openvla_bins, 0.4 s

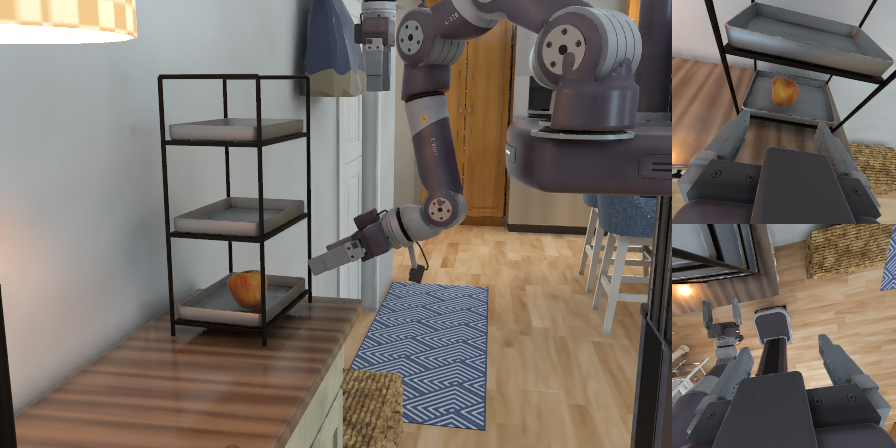R 83 -269 1336, 0 98 20, 22 -20 96, 94. L -16 59 1198, -86 37 34, 29 -19 94, 94. Camera 435, 0 -98 -20

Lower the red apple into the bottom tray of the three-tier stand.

done
